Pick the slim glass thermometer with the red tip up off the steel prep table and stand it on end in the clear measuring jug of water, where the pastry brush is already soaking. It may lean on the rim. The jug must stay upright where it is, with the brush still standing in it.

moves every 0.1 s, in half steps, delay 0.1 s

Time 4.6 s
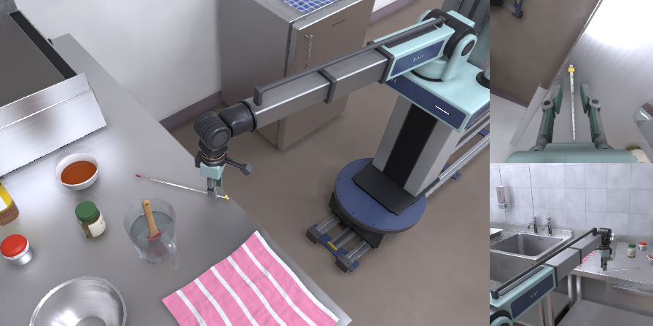C549 R487743429500600500472500404032e508687443

R500502500
R500508500
R500512500
R500514500501500503500
R501516498501500503492
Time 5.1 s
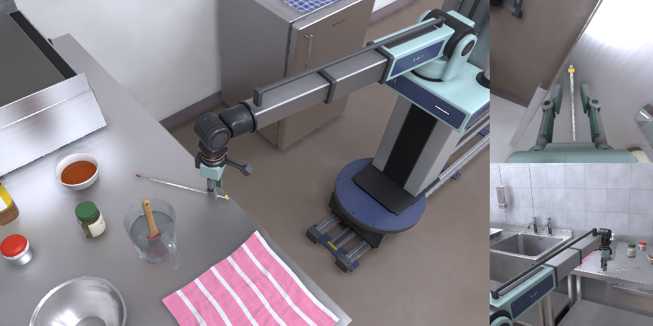C549 R487744429500600500472500404032e508688443

R501516498
R501516498
R500516500
R500514500
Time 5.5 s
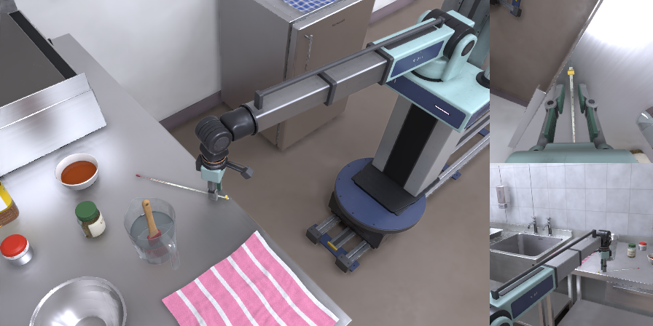C549 R487746429499600500472500404024e509690443

R500514500
R500514500
R500516500
R500516500
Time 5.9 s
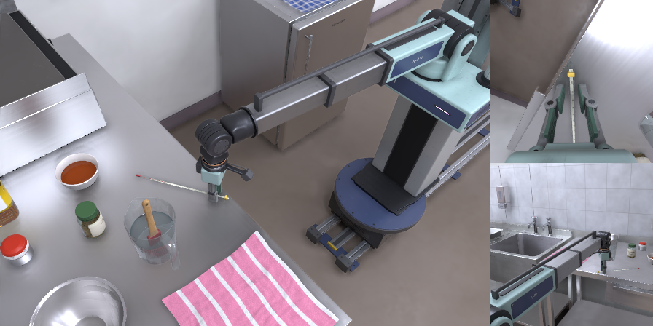C549 R488749429499600500472500404024e509692443

R500500500
hold
hold
hold
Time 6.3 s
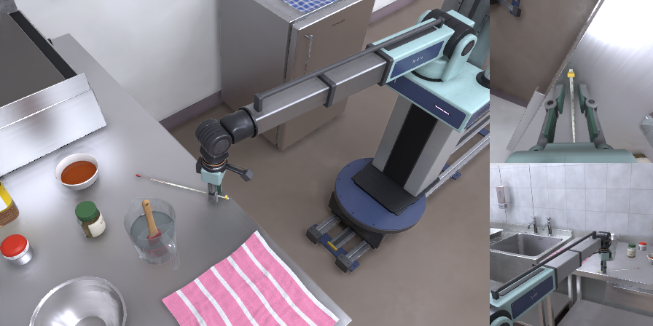C549 R488749429499600500472500404024e509692443

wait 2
R500500500500500500490
R500500500500500500483
hold
R500498500
hold
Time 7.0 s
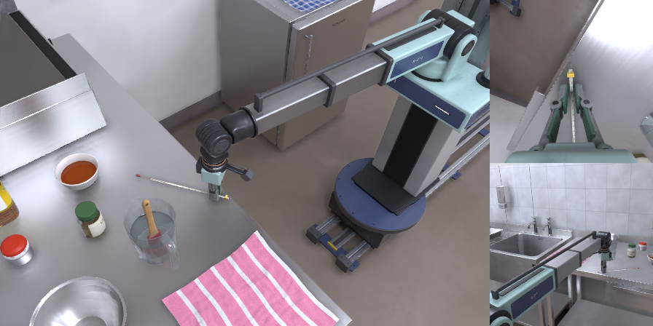C549 R488749429499600500472500404010e509692443

hold
R500500500500500500497
R500500500500500500497
R500500500500500500497
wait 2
R500484500
R500466500498502499500
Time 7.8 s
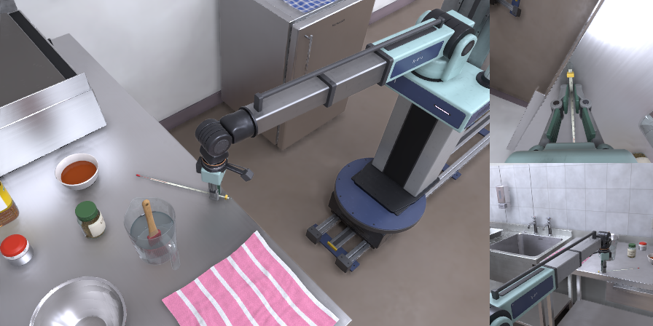C549 R488748429499600500472500404009e509692443

R498436499497504498500
R498410499493506496500
R495386497487510491500
R494368494480516487500
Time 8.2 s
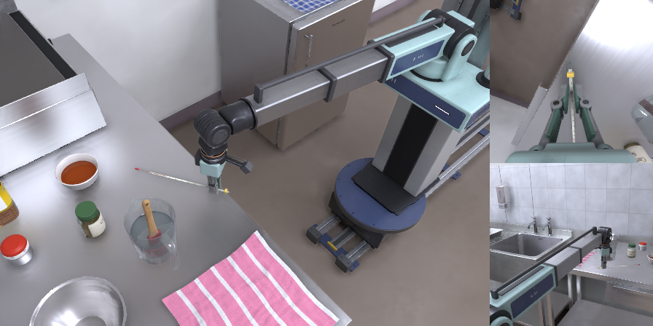C549 R487739429501600498470498405009e508685443

R491360492473520482500
R489360491468524479500
R487364487465526477500
R485368486463528476500
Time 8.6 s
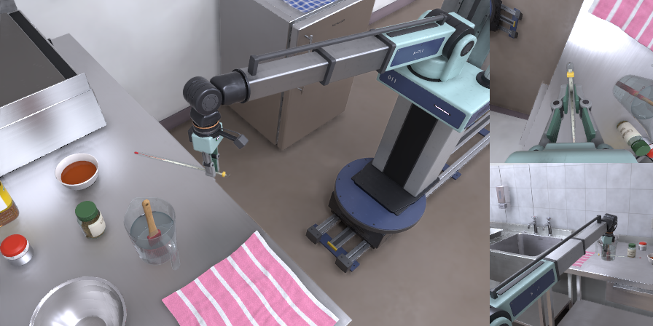C549 R486718427509598484459489409009e503668448

R483370486463530476500
R480372482463530476500
R478376483463528476500
R477378480463528476500
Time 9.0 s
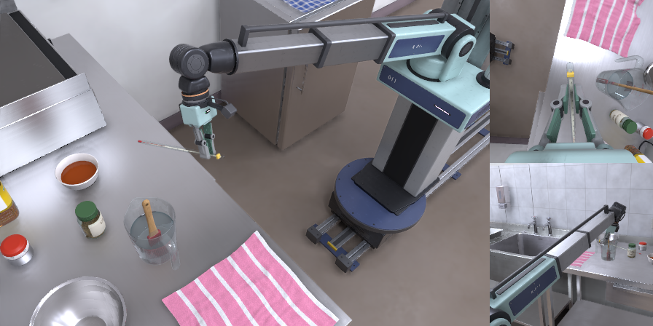C549 R483698425516591463444478420009e496653456

R474382481463528476500
R473384480462528478500
R471390479462528478500
R467394478462528478500
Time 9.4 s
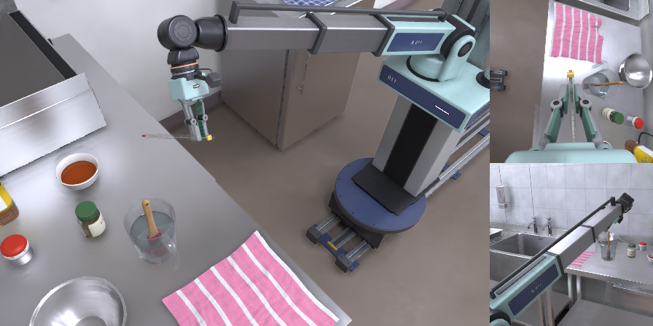C549 R480679422520580443430472435009e490642463

R465396477463528476500
R464400474463530476500
R462406475463530476500
R462410475463530476500
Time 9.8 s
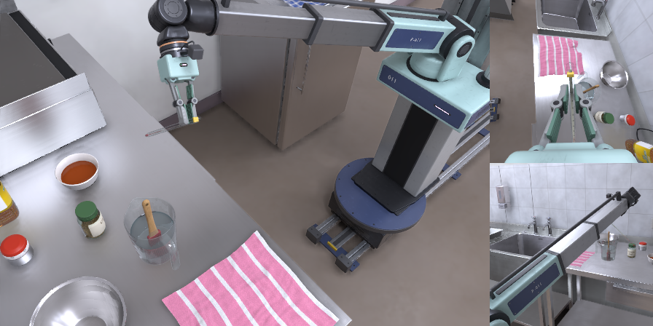C549 R474663418519565426417470453009e486634469

R460416474462528478500
R459420471462528478500
R457428471462528478500
R454434472463530476500
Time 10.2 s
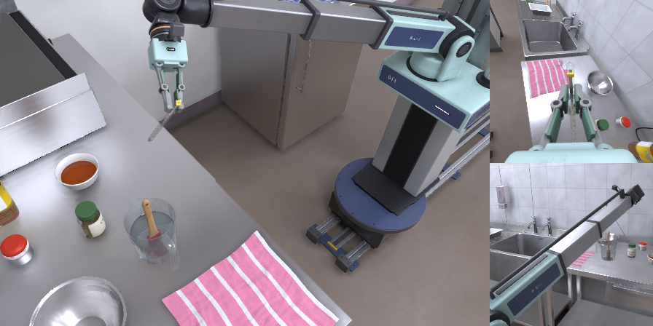C549 R468650414514547413408474472009e483631472

R454440472463530476500
R452446471463530476500
R450454470462528478500
R449462469462528478500
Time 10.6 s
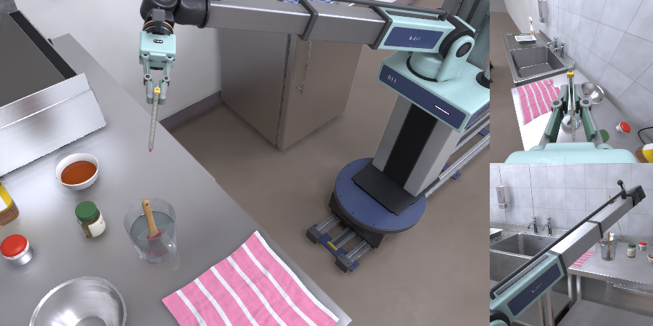C549 R461641410504528404402483491009e481632473

R447470468462528478500
R447478468463528476500
R444488465467528478500
R441496466472524481500
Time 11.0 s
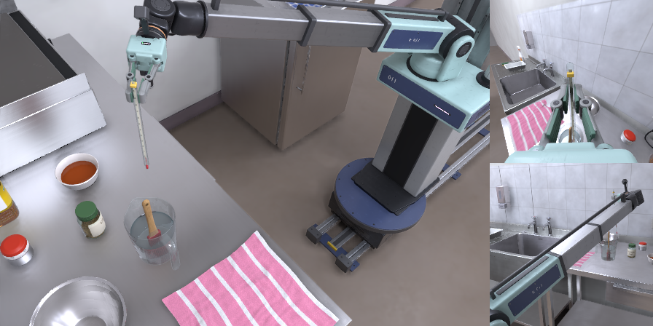C549 R453636405492508401400495508009e480637471

R447502468477518487500
R455508473484512492500
R472508481
R485506490497504498500
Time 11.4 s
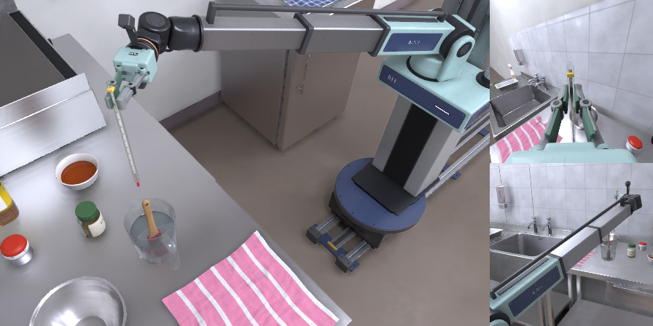C549 R445637400483497402402503517009e477643466

hold
hold
hold
R493522507497500498500
R488546514493500496500
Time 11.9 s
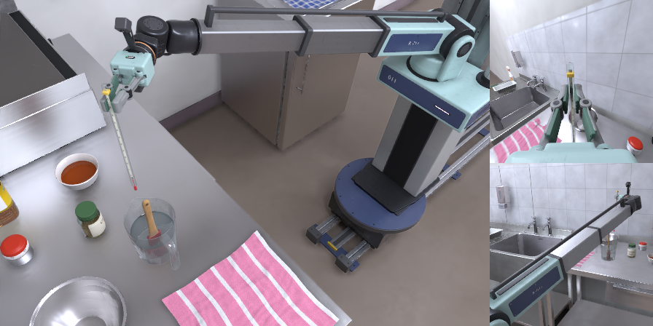C549 R444637399481497402402504518009e476645464

R481578521489500491500
R478602526486500488500
R477616528484500487500
R477624528483500486500
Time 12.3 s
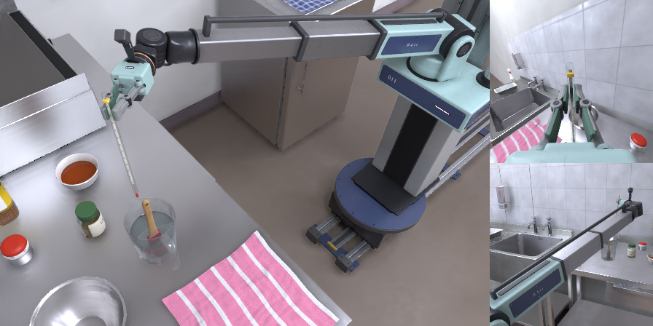C549 R441646401481493402402509518009e475655467

R478626526483500486500
R482626524484500487500
R484628521486500488500
R487628516488500490500
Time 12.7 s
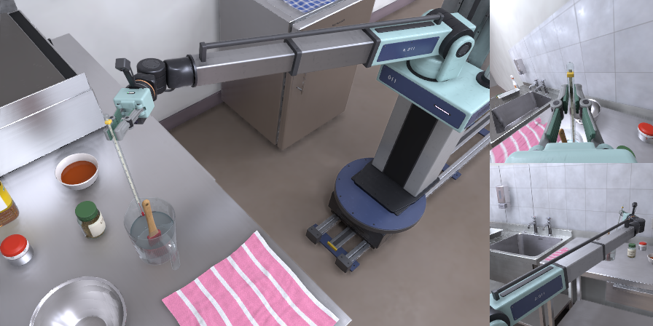C549 R438665406481485403403517517009e472676470

R492618509489500491500
R495604504491500492500
R500584500494500494500
R501566498496500495500
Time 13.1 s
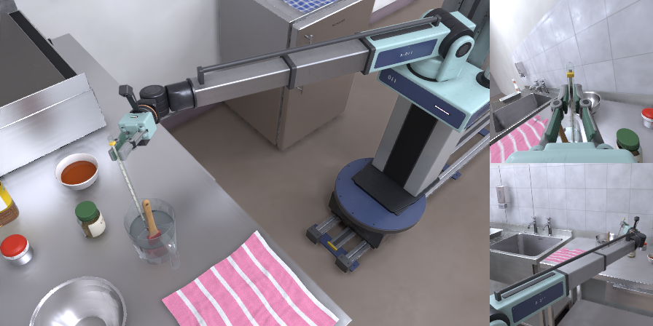C549 R436684408480480404404523516009e471695471

R502544497
R502528497
R501514498
hold
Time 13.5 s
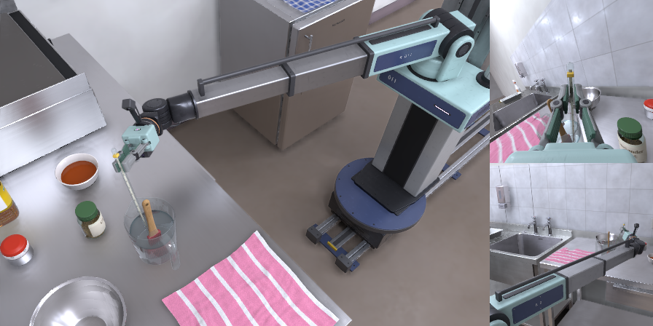C549 R436693407479479405405526515009e472704471

hold
hold
R500500500500500500505
hold
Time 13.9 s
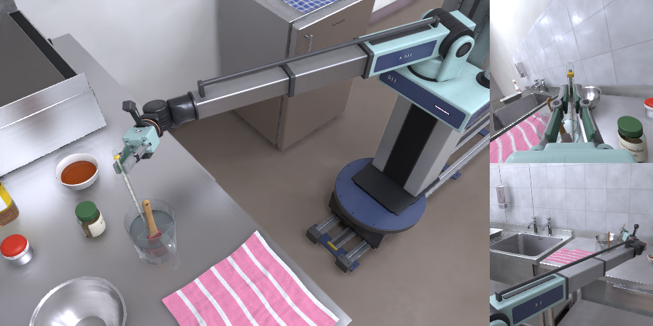C549 R437694407479479404405526515009e472704471

hold
hold
hold
hold
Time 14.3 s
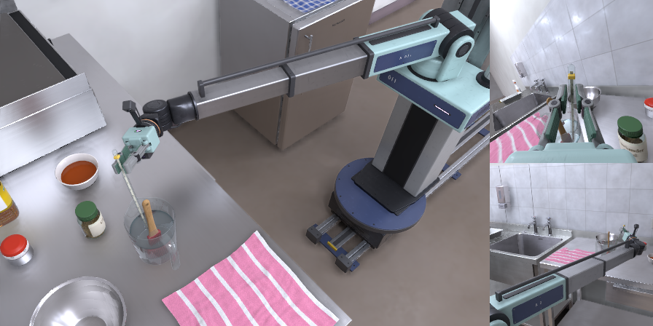C549 R437694407479479405405526515015e472704471

R500500500500500500510
R501500503
R502498508500500500521
R504494519
